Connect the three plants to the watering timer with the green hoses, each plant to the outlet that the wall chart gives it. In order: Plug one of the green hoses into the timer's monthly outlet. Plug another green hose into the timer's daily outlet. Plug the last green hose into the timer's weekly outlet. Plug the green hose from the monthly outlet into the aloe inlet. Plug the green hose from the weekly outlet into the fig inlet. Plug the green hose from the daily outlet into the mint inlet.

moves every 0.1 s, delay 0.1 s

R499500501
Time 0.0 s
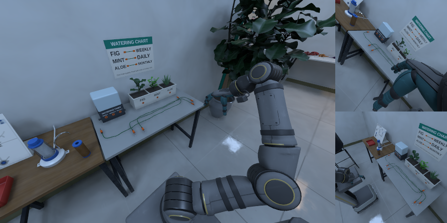C539 R554577352500600500435500576081t513490603i518589604m503590605e567583277

B504500500
B513498498
B526497496
B539495495
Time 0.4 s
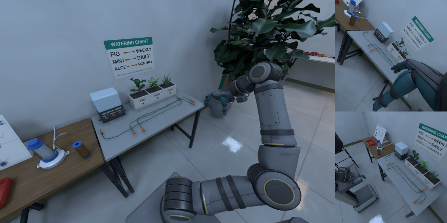C539 R553577353500600500435499576081t513490603i518589604m503590605e568583277

B549494494
B557493493
B563492492
B566491491
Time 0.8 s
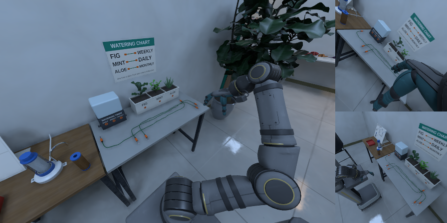C539 R553577353500600500435500576081t513490603i518589604m503590605e569583275

B566491491
B562492492
B555494493
B546495494
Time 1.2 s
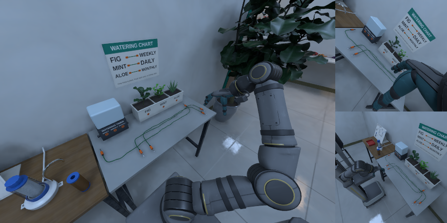C539 R554577352500600500435500576081t513490603i518589604m503590605e569583275

B535496496
B522497497
hold
hold
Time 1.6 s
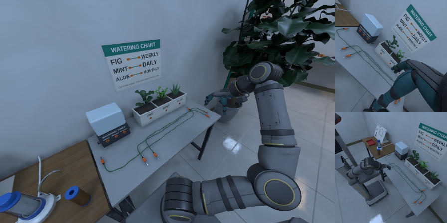C539 R554577352500600500435500576081t513490603i518589604m503590605e568583276

hold
hold
hold
hold
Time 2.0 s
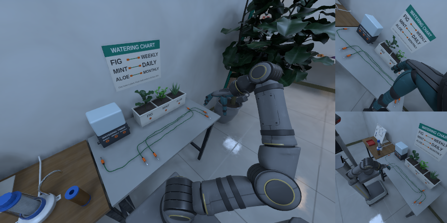C539 R554577352500600500435500576081t513490603i518589604m503590605e567583277

hold
R498499501
R494496504500502500500
R487491508501504500500
R477484513501507500500
R467477517502509501500
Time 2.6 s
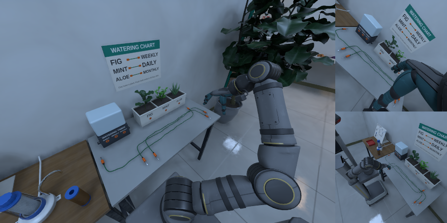C539 R553576353500600500436500577081t513490603i518589604m503590605e567582278

R457470519504510501500
R448465517507508499500e479471504
R441461511510501495500e473466498
R436461502513491489500e466463491
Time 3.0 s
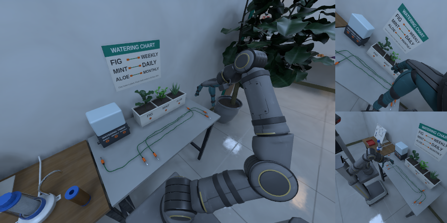C539 R539567359500600504445496583081t513490603i518589604m503590605e562574280

R433463493515479480500e460462485
R428471489516468473500e452462483
R422482492515460467500e445463484
R416497499512456465500e439466490
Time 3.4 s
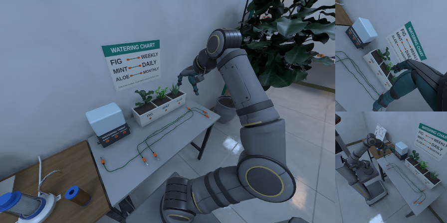C539 R518553359517596523429496570081t513490603i518589604m503590605e548561276

R412513509508454465500e434471499
R410531519504452467500e431477509
R413550528500451470500e430484519
R419567535497451474500e433491528
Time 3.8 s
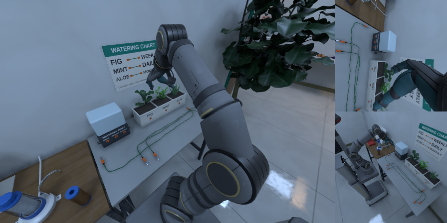C539 R489555361535581548407525526081t513490603i518589604m503590605e526550275

R427582539494452480500
R432596539492455487500
R425609528489460496500e451514548
R412614504485470505500e459518546
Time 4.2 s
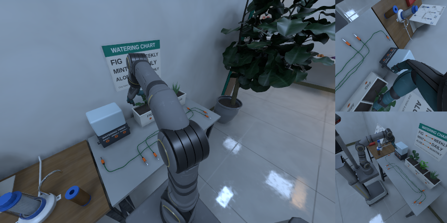C539 R462581373525576561418550472081t513490603i518589604m503590605e504548286

R404608475482481511500e469519539
R406594452480490514500e476518530
R415578438480496513500e481516524
R428564434479499512500e484515520
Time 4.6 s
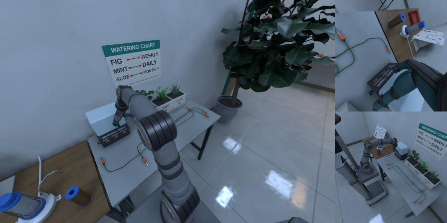C539 R431619369503587549427535441081t513490603i518589604m503590605e491555301

R441552434480501510500e487514518
R452541438482501509500e490513515
R463530445484502507500e492511513
R472521455487501505500e494509510
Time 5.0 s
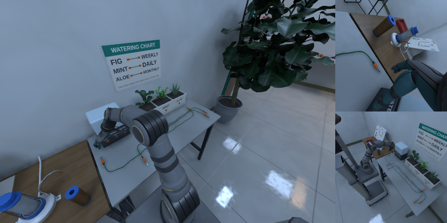C539 R410638349493595530424514436081t513490603i518589604m503590605e486560307

R480513466490501504500e496506508
R488507478494501503500e498504505
R494503488
hold
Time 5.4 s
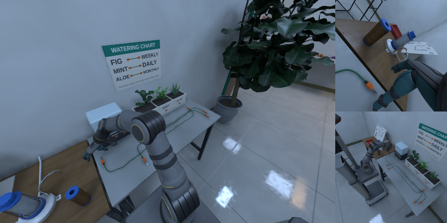C539 R400646333487598515423499436081t513490603i518589604m503590605e484563310

R500499499499500500500
hold
hold
R500506501t500501501i500499501m500498500
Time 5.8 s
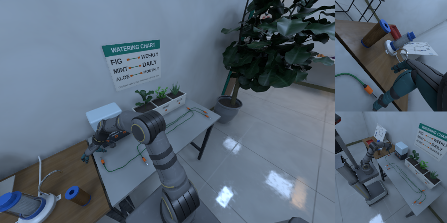C539 R399646332487598514423498437081t513490603i518589604m503590605e484563311

R500513501t500507501i500493501m500493500
R500520501t500511501i500488501m500488500
R501522501t500514501i500490500m500488500
R501520501t500513500i500494499m500488500
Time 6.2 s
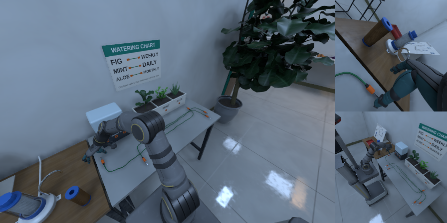C539 R399648332487598513423498437079t513494604i518584606m503585605e483564312

R501516501t500512500i500493499m500488500
R500510501t500512500i500490500m500488500
Rt500512500i500489500m500488500
Rt500504500i500489500m500495500
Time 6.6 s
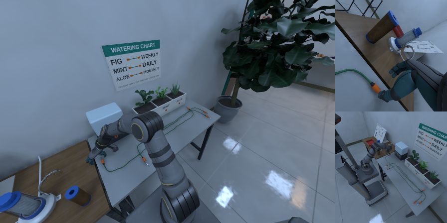C539 R399655332487598513423498437047t513511605i518571606m504568605e482567314

Rt500503500i500495500m500495500
Rt500499500i500499500m500499500
Rt500505499i500498499m500497499
Rt500501500i500498500m500499500
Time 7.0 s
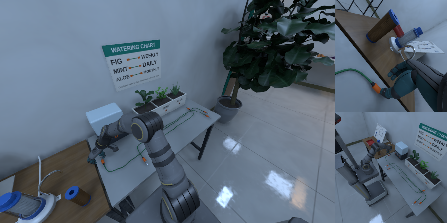C539 R399656332487598513423498437032t513517605i518562605m504561605e482567315

R501499501t500502500i500497500m500499500
Rt500506499i500495499m500498500
Rt500502500i500498500m500499500
Rt500499500i500501500
Rt500498500m500501500
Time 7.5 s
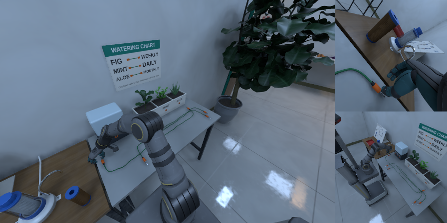C539 R399656332487598514423498437026t513520604i518559605m504559605e482567315

Rt500498500
hold
R500506501
R500518502500502501500
R501527502500503501500
R501529502500503500500
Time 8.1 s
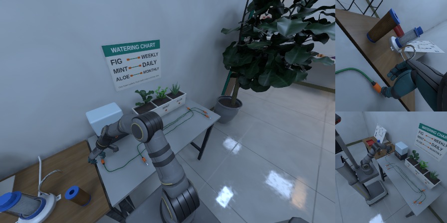C539 R399658332486598514422498437029t513519604i518560605m504560605e482568316

R501523501500502500500
R500515502
R500508501500501500500
hold
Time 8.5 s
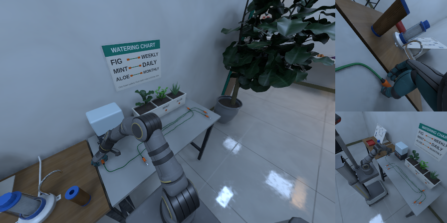C539 R399666333487598514421498439029t513519604i518560605m504560605e481572319

hold
hold
R501501500t500504500i500496500m500495500
hold
Rt500504500i500495500
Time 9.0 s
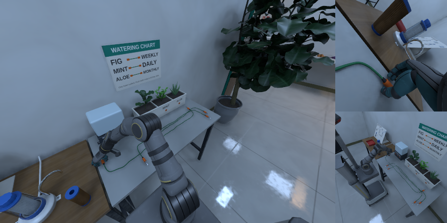C539 R399667333487598514420498440028t513519604i517560605m504560605e480572319

R501501501t500504500i500495500m500495500
Ri500495500m500495500
Rt500503500i500494500m500495500
Rt500503500i500494499m500495500
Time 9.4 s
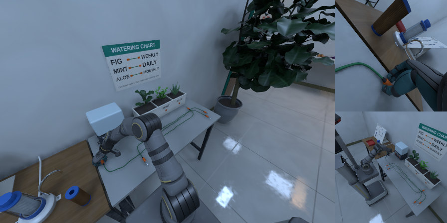C539 R399667333487598514420498440018t513524604i517556606m504553605e480572319

Rt500503500i500493499m500495500
Rt500499500i501493500m500501500
R501500501m500501499
R502495502t500503499i500499499m500497499
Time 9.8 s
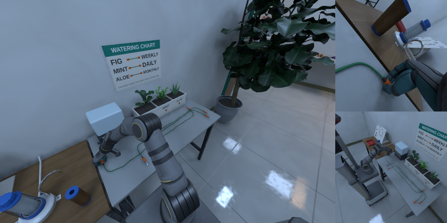C539 R399667333487598514420498440013t513525605i517550605m504550606e480572319

R504488504t501510498i500497498m500495499
R508479509t501515496i499494497m500494498
R515473515t501515496i499493497m500495498
R525473525501499501500i499492497m500494498
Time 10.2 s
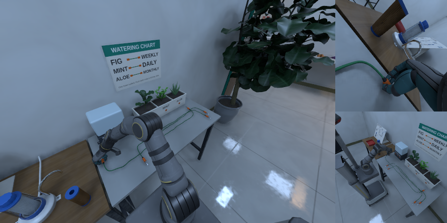C539 R400665333487598514420498440011t513526604i518549605m503549606e482570318

R534475535502498501500
R542481545503497502500
R547486552504497502500
R546493554504497502500
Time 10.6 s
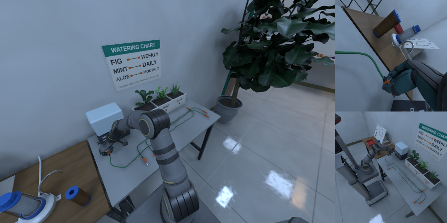C539 R410655344485598516421498438010t514527604i517550605m503548606e489566318

R542498552504497502500e515506512
R533503546503498501500
R524506540503498501500
R514508531
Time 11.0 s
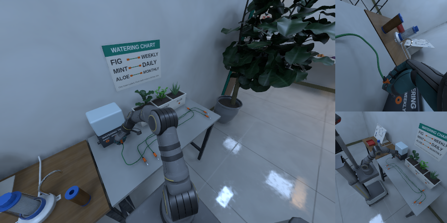C539 R425653362482596520424499436009t514527604i517550605m503548606e495567322

R506508523
R501506514t499513496
hold
hold
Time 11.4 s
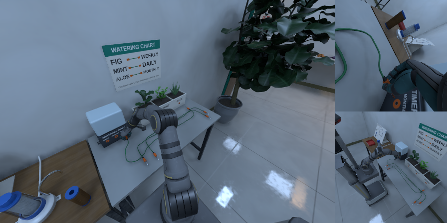C539 R428656371481596521424500435009t514527604i517550605m503548606e496572326

hold
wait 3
Rt498513496m501495497
hold
R501499502500498500500
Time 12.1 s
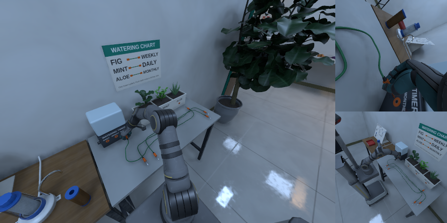C539 R428656372482596521424500435009t514527604i517549605m503548605e495572326

R501499504500495500500
R501499507501493501500
R501499507501492501500
R500499507500493501500
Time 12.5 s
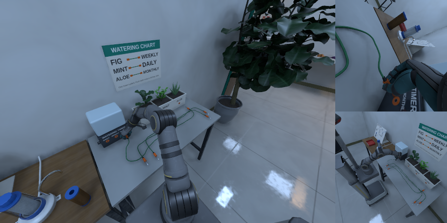C539 R428656373480596521428500431010t513527604i517549605m504548605e495574327

R499499506500496500500
R497499506
R496500505
R496499505
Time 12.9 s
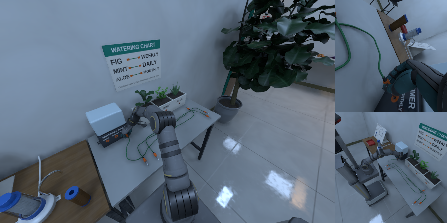C539 R428656375479596520431500427010t513527604i517549605m504548605e494576329

R496500504
R496499505
R496500505
R497499504
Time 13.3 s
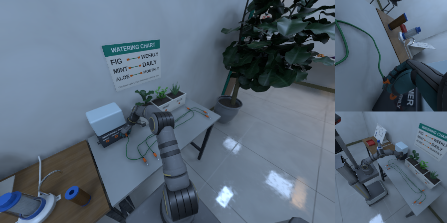C539 R426656377479596520431500427009t513527604i517549605m504548605e493578330

R498500502
hold
hold
R499500502t498516494i500490496m500494497
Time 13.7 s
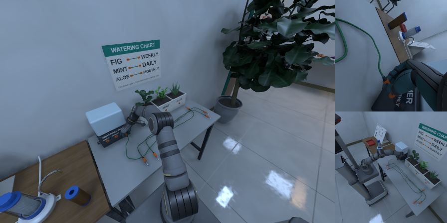C539 R426656377479596520431500427009t514527604i517550605m504548605e492579331

Rt499526489i500483493m500491496
R498500504t500530485i499480491m500489495
R496500505t500531484i498480490m501488494
R494499506m501489495
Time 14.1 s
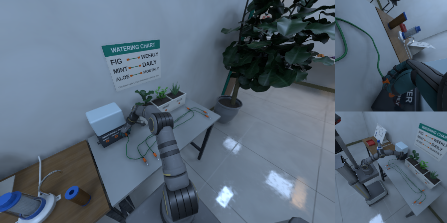C539 R425656378479596520431500427008t514528604i520549605m503547605e492579331

R493499508i496480490
R493500509t500530485
R492500511
R491500512
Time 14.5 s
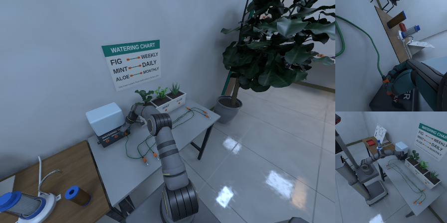C539 R423656380479596519431500427007t515528604i519549605m504547605e490582332

R490501512
R493500509
R495500507
Rt501530485
